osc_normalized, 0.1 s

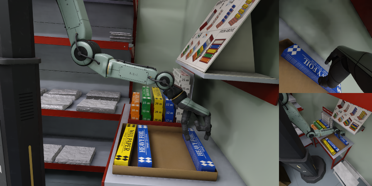R 346 -544 863, -10 -21 -97, 60 -79 11, 34, tips 20 20 148, 20 93 150, 8 53 89, -13 48 80. Base. Camera -382 -790 1210, 77 59 -25, 62 -78 7

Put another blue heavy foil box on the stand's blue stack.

[-0.001, 0.000, -0.066, 0.007, 0.007, 0.007, 0.41, 0.000, 0.000, 0.000, 0.000, 0.000, 0.000, 0.000, 0.000, 0.000, 0.000, 0.000, 0.000, 0.000, 0.000, 0.000]
